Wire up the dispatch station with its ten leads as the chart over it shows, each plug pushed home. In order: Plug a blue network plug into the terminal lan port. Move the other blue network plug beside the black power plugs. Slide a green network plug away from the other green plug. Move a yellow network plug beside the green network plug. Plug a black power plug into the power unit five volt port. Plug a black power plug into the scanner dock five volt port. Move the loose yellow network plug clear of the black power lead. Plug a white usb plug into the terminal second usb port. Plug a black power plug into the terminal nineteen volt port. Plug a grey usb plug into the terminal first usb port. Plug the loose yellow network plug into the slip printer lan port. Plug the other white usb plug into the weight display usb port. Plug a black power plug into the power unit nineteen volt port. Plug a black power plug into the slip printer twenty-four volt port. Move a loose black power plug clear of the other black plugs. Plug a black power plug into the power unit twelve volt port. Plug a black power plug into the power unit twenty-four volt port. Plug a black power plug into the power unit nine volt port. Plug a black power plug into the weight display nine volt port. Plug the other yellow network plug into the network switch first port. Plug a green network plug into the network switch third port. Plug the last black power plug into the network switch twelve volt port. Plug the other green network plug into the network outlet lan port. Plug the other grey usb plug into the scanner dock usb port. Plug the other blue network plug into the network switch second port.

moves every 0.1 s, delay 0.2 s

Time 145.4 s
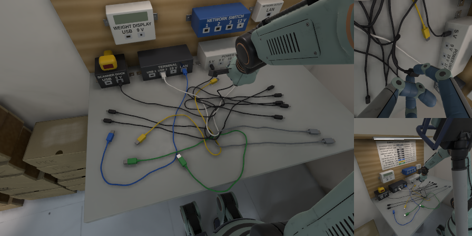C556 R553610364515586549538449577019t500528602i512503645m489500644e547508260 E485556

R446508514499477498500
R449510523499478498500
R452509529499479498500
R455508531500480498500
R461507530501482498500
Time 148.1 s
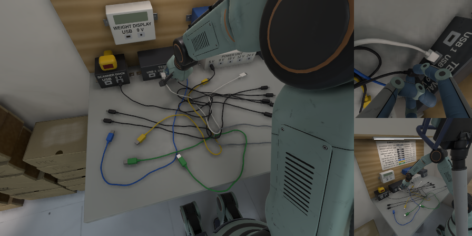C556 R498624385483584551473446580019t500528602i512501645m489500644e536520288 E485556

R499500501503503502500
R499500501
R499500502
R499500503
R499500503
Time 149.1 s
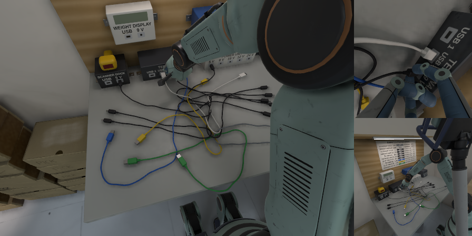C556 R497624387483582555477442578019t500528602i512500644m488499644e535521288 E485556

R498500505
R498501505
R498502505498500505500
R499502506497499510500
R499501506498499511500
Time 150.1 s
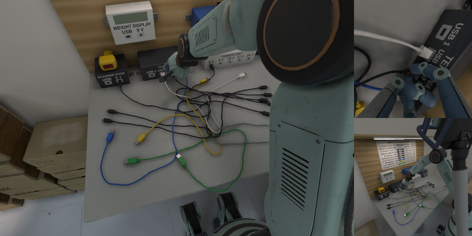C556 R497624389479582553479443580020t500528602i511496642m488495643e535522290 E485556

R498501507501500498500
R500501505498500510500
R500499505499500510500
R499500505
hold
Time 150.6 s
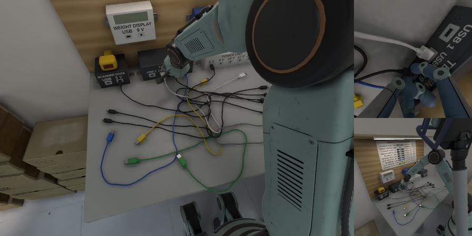C556 R496624391486582555475443578020t500528602i512496643m489495642e534523291 E485556

hold
R499502504498500506500
R499502505497500511500
R499502505498500510500
R498502505501500500500
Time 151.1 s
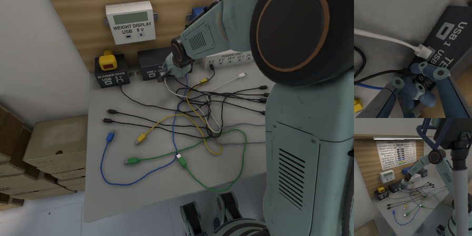C556 R497624391481582554478443579020t500528602i512496643m489494642e535523291 E485556

R497502504503500490500
R496501504504500486500
R497501504505500484500
R498501505
R499501505499501504500
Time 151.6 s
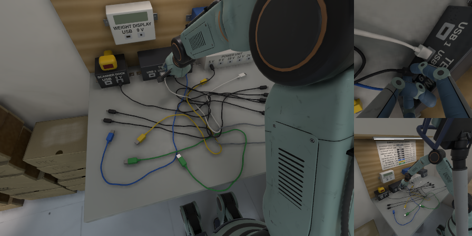C556 R496624391484582555476443578020t500528602i512496643m489494642e534523291 E485556

R500501505497501511500
R499500505499500507500
hold
R499501504
hold
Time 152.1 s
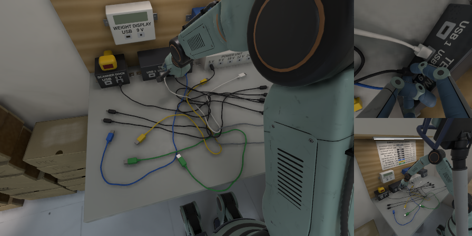C556 R496624391484582555477443579020t500528602i512496643m489494642e534523291 E485556

hold
R499501501
R500501499
R500501499
hold
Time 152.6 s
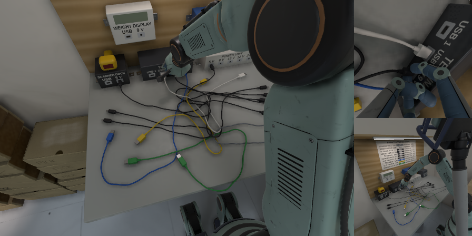C556 R496624392484582555477443578020t500528602i512496643m489494642e534523291 E485556

hold
R500501500
R500501499
R500501499
hold
hold
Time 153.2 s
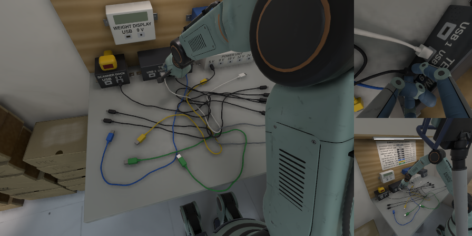C556 R497624391483582555477442578019t500528602i512499644m489497643e534522290 E485556

Ri502503499m499503499
Ri510506499m490506499
Rt500500501
Ri510505498m490506498
Ri506504501m489509501
Ri504505503m487512503
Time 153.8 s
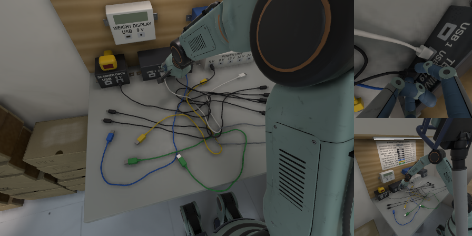C556 R497624390483582555477442578027t500528602i519503643m483501642e534522290 E485556

Ri501505505m488514505
Ri497503504m494513506
Ri494501503m502510505
Ri492500501m510507503
Ri492499498m515506502
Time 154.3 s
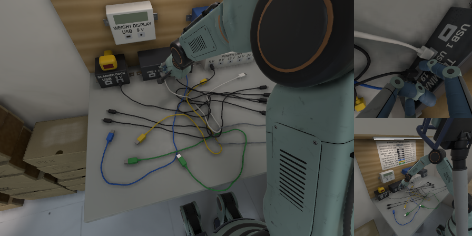C556 R497624390484582555477442578038t500528602i523507646m472507644e534522290 E485556

Ri495499496m518505500
R498500501
R500501494498500500500i506500499m491500497
R503501486495501499500m485497498
R505501482494502498500m483493497
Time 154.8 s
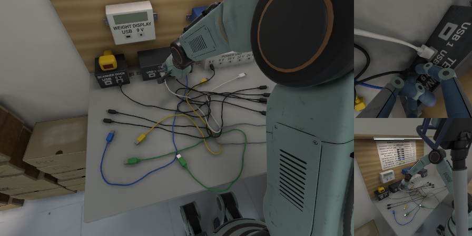C556 R497624390484582555477442578022t500528603i515505644m488505645e534522290 E485556

R505501484495502499500i501503502m496502501
R503501491497501499500i499504502m505507503
R501500497t500500499i498504502m508508503
R500500500499500500500m506504502
R500500500m504502501
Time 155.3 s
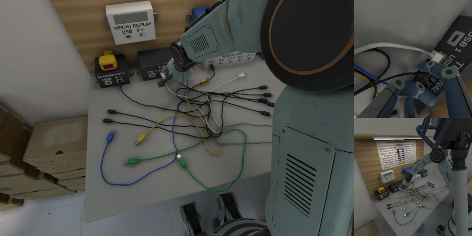C556 R499625383487586549478449583034t500528603i520508645m475506644e535520287 E485556

Rt500500501
Rt500500501i491496500m509496500
hold
hold
hold
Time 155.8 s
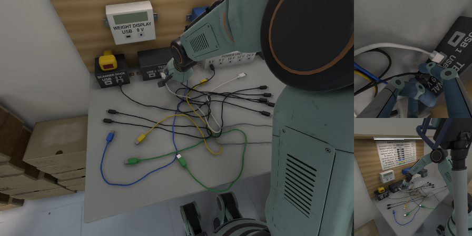C556 R499625382487586548478450584031t500528602i519510646m482510647e535520287 E485556

hold
hold
hold
hold
Rt500500499
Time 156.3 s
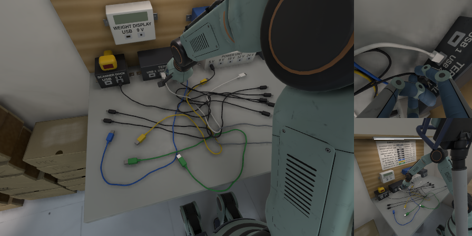C556 R499625382487586548478450584019t500528602i510506646m489506646e535520287 E485556

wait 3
R499500502t500500501
R499500504
R498500505
R498500505m501500501
R498500506i500503501m502502501
R498500507t500500499i500506502m503504501
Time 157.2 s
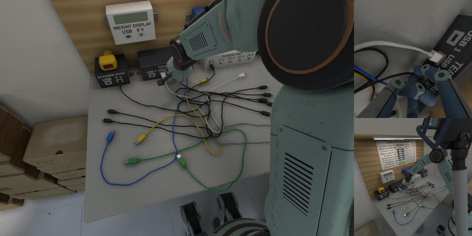C556 R499625384487587548478450584018t500528603i510504646m489504646e535521288 E485556

R498500507i500510503m503508502
R498501507i499514503m503512501
R498501507i498518503m502516501
hold
hold
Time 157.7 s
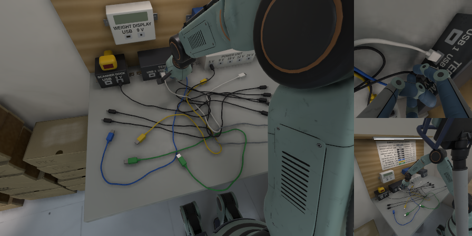C556 R498625385487587548478450584017t500528602i511502646m490502646e534521289 E485556

hold
R500502501
R502503492t500500501i497496497m503492498
R502501491i494485494m504482496
R501501495t500500499m505483495
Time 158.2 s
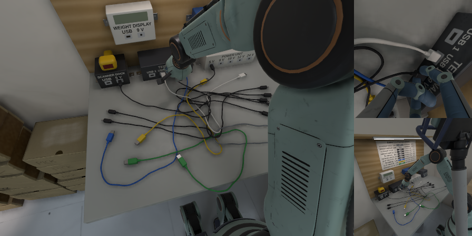C556 R498625385487587548478450584031t500528602i514517650m488517649e535521288 E485556

Ri497495497m503495498
Ri498497497m502497498
Ri508502498m492501498
Rt500500501i511504499m488503499
Ri511507500m490506499
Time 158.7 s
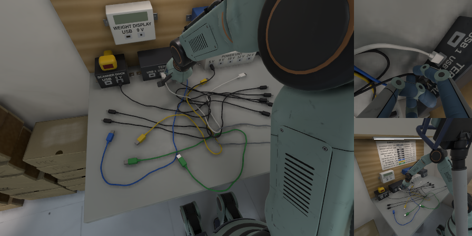C556 R499625383487586548478450584016t500528601i510502644m490500645e535520287 E485556

Rt500500501i506507502m494509502
Ri501504503m499507503
Ri498502502m501505502
Ri498501501m502502501
hold
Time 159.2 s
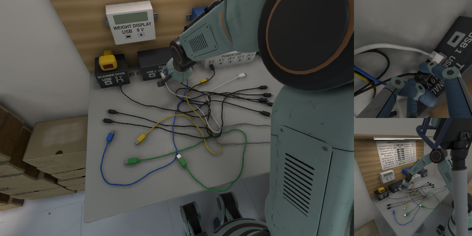C556 R499625383487586548478450584033t500529602i520510646m480509646e535520287 E485556

hold
hold
R503492493500501500500
R509485485499502500500
R521483478497508501500
R534486475494514502500
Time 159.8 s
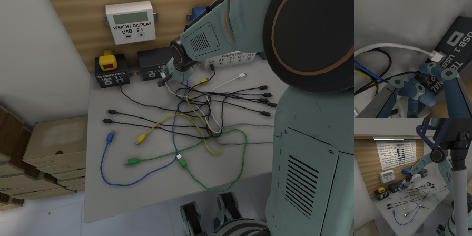C556 R500623381487586549479450584031t500528602i519511646m482510646e536520286 E485556

R544491475492519502500
R550494476492523502500
R552496476492525501500
R552496476493525501500
R551496476494524500500
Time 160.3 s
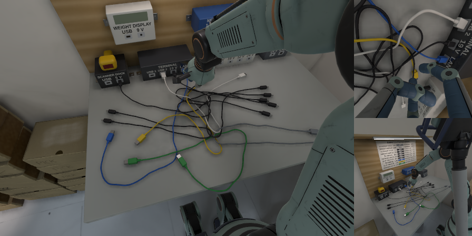C556 R521618368498591541509459591031t500529602i519511646m482510646e543513274 E485556

R552496476494525499500
R552498476495525498500
R552499477496525498500
R552499477497525497500
R553500476497526496500
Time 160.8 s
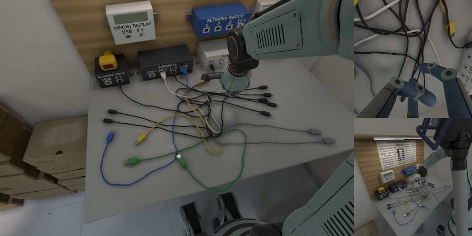C556 R547616356512594530545467583031t500529602i519511646m482510646e547509264 E485556

R551502476498525496500
R552503476499526495500
R552503476500525494500
R552504476501525494500
R552505476502525493500
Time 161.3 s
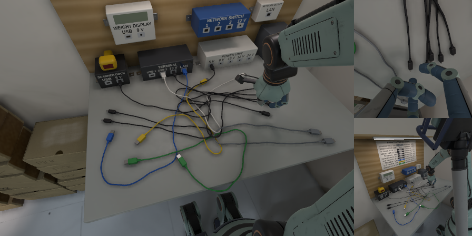C556 R578616341530594516579466552031t500528602i519511646m482510646e547508260 E485556

R552505477502524492500
R549505478502523492500
R545504480503521493500
R536503484503516494500
R524503489502511495500
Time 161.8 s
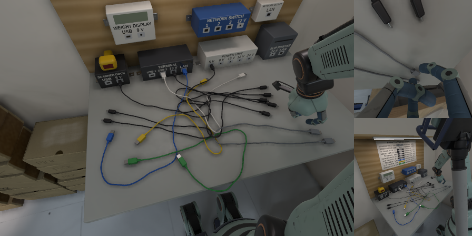C556 R605619329544590504589456513031t500528602i519511646m482510646e549509263 E485556

R513502494501506496500
hold
hold
hold
R500510499500505501500
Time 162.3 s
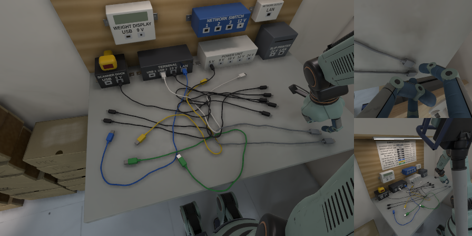C556 R614620324550587500587450500031t500529602i519511646m482510646e550509266 E485556

R499521498500510501500
R499525499500508501500
R500522500
R500513499500501500500
hold
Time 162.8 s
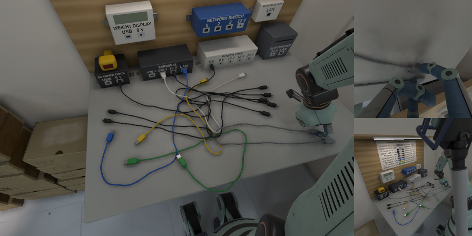C556 R614628324548587495587452491031t500528602i519511646m482510646e553511272 E485556

hold
hold
Ri491495500m509495500
Ri484491495m516491494
Ri484491493m517491493
Ri481490489m520489488
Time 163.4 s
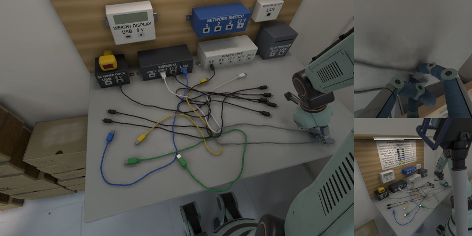C556 R614630324548587495587451491029t500528602i517510646m483509647e554512274 E485556

Ri481492490m520492489
Ri481495490m519494489
Ri481496491m519496490
hold
hold
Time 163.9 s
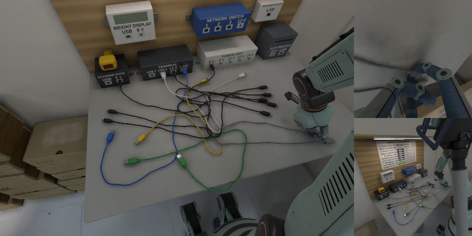C556 R614630324549587495587451491022t500528602i515504646m486503646e554512274 E485556

R489499501
R479495503
R476484504500499501500
R475476505499497502500
R467479510498490504500
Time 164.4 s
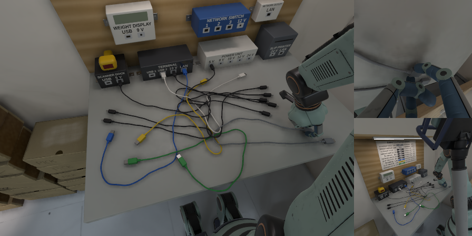C556 R608628324548587495587451491022t500528602i514503646m486502645e552512272 E485556

R456486517497483507500
R450491521496478508500
R448493522496476508500
R446494523497475508500
R446494523499475508500
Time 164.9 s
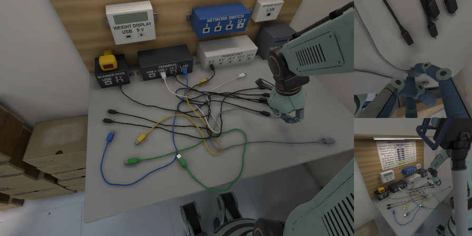C556 R589619331542591502590458513022t500529602i514503646m486502645e548509263 E485556

R447494522499475507500
R447495522500474506500
R446496523501473506500
R445496524501473505500
R446497523502474504500
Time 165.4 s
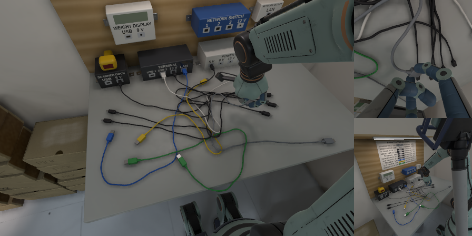C556 R557616345526595516575469558022t500528602i514503646m486502645e547508261 E485556

R446498523503474504500
R447498523504475503500
R446499523505474502500
R446500523506474501500
R446500524507475501500
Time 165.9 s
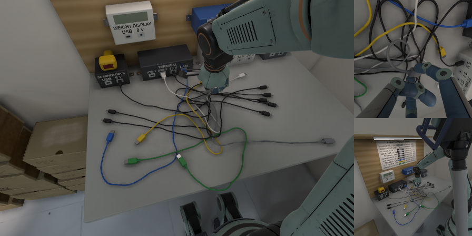C556 R527614357510595529541469586022t500529602i514503646m486502645e545510267 E485556

R445500524507474500500
R446501523508474499500
R449501522509476498500
R453500520508479498500
R463500516507484499500
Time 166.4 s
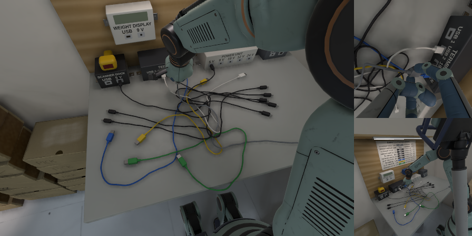C556 R498614370495591542499458591022t500528602i514503646m486502645e538514276 E485556

R475501511506488500500
R487501506503493500500
hold
hold
hold
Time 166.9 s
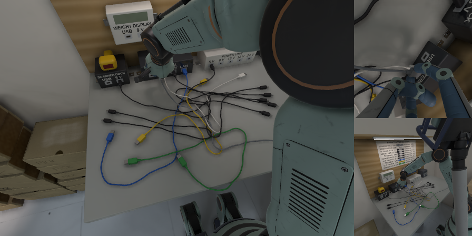C556 R483614376487587548478450584022t500529602i514503646m486502645e533518281 E485556

hold
hold
R495508500501500500500
R490516500503500500500
R488521501503499500500
R487522502503499501500
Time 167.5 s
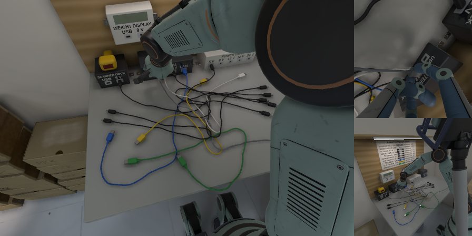C556 R481616376487586549478449583022t500528602i514503646m486502645e532518282 E485556

R489516505
R492508508
R496503507501500500500
hold
hold
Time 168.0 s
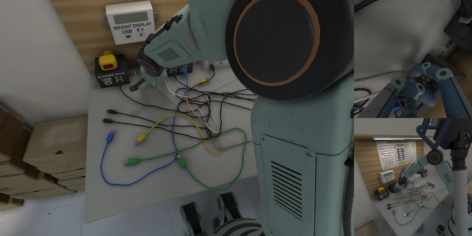C556 R476624378486584552478446581022t500529602i514502645m486502645e527522287 E485556

hold
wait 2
R500499501
R500499502501501501500
R500500503
R499500503
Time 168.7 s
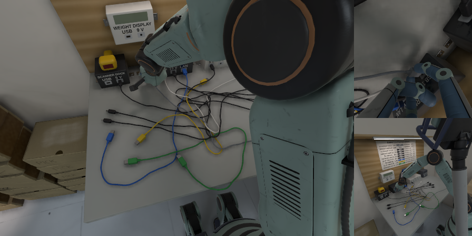C556 R476624379486584552478446581022t500529602i514502645m486502645e527523287 E485556

R499500503
R499500503
R499500503
R499500504
R499500504
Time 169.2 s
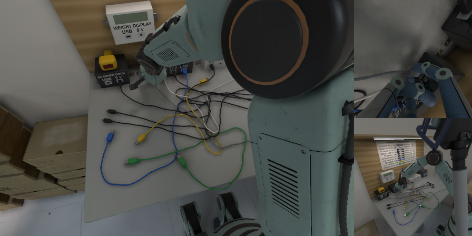C556 R475624380485584553479445581022t500528602i514501645m486501645e527523288 E485556

R499500504
R499500504
R499500505
R499500506
R498500506
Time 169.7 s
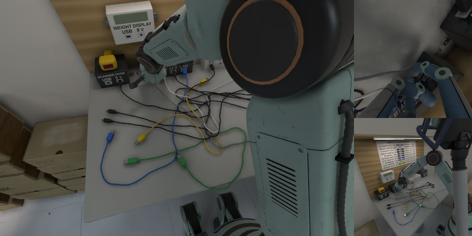C556 R475624382485584553479445581022t500529602i515499644m486499644e526524289 E485556

R498502507
R498504507
R499503507
R498499508
R498501507
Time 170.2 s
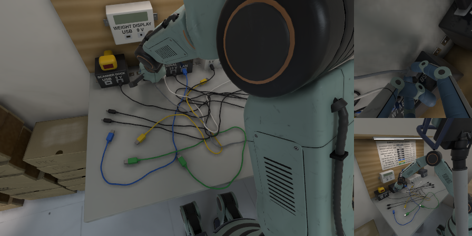C556 R475624383485584553479445581022t500528602i515496643m487496643e526524290 E485556

R499505506
R499504505
R499501505
hold
hold
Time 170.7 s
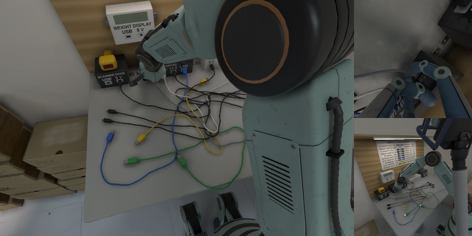C556 R475624384485584553479445581023t500529602i515495643m487495642e526525291 E485556

R499501504
R499501505
hold
R499501505
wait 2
R500501500
R501501496
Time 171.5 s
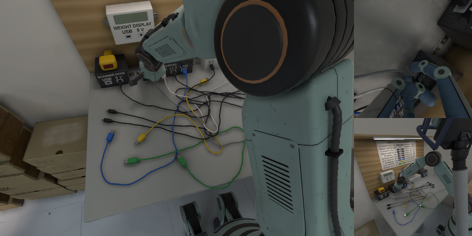C556 R475624385485584553479445581023t500528602i515495643m487495642e526525291 E485556

R501501496
hold
hold
hold
Ri510506498m490506498
hold
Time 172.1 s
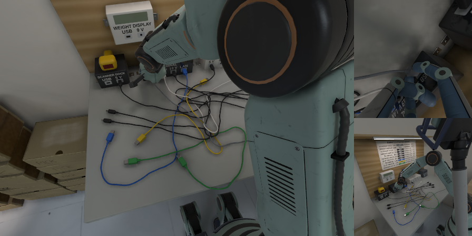C556 R475624383485584553479445581022t500529602i515499645m487499644e526524290 E485556

Ri510505498m490506498
Rt500500499i510508501m489508501
Ri502506503m497507503
Ri497505503m501505504
Rt500500501i495503502m504503503
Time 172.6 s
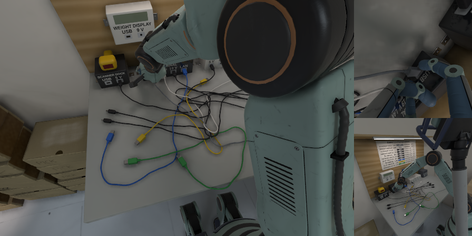C556 R475624383485584553479445581039t500528602i527508643m475508642e526524290 E485556

Ri496502501m504501502
Ri495503501m505503502
Ri494504502m506504502
Ri494505502m505505502
Ri496505501m503506501
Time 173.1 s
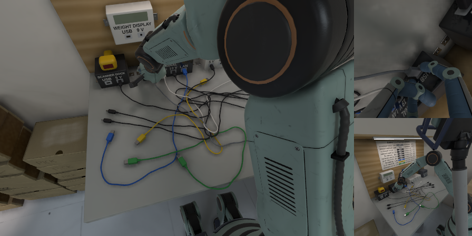C556 R475624383485584553479445581035t500529602i521511646m479511647e526524290 E485556

R500499501i500505500m500506499
R503492494499501500500i504505499m496506498
R510484487498502501500
R527484483496508502500i503497499m497497500
R543487484493514503500i501496500
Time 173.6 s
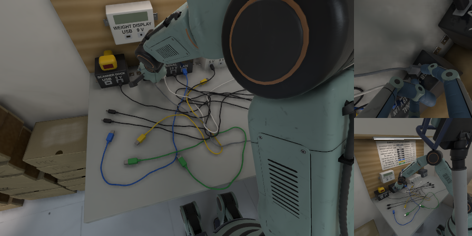C556 R476621380486584552480446582036t500529602i519515647m481516646e527523288 E485556

R553491486491518504500
R559494488490521504500i500499500
R561496491490523503500
R561497495491524503500
R560499501491524502500
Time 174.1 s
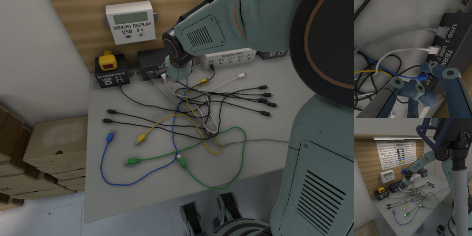C556 R502616373494590543509457590036t500529602i521512647m479512647e537515279 E485556

R562501506491525501500
R560503513492525500500
R558504518494525499500
R556505523494525499500
R555507528495525498500
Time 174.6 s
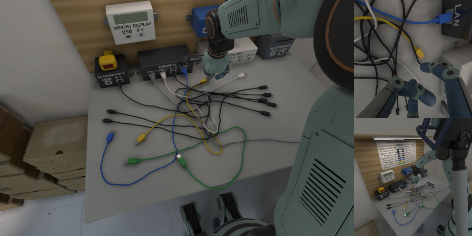C556 R535616375507595529550471582036t500528602i521512647m479512646e543515280 E485556

R551508529496523497500
R547507528497521497500
R536506522498516497500
R524505515499511497500
R513502508500506498500
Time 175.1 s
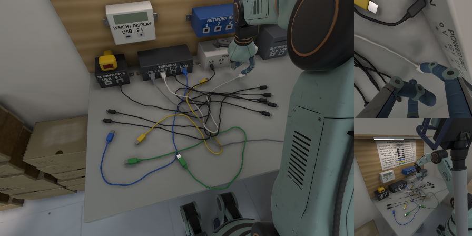C556 R563620389519597515580476556036t500528602i521512647m479512646e548525297 E485556

hold
hold
hold
R499510500
R500520499
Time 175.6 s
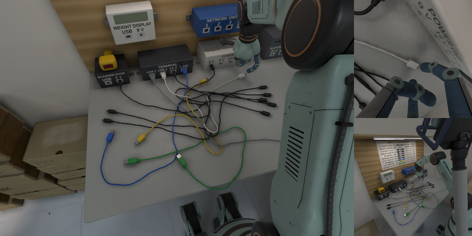C556 R568620392522597513583474549036t500529602i521512647m479512646e550529303 E485556

R500522499501500500500
R500516500
R500509499
hold
hold
